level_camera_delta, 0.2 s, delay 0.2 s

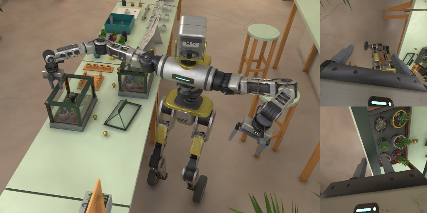R -563 1124 1436, 1 100 0, 99 -1 -14, 42. L 376 933 849, -24 97 10, -89 -26 37, 110. Base. Camera 1315, 2 66 75, 100 -4 0

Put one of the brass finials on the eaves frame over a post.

R499499499500500499500 L500500500 B500500500
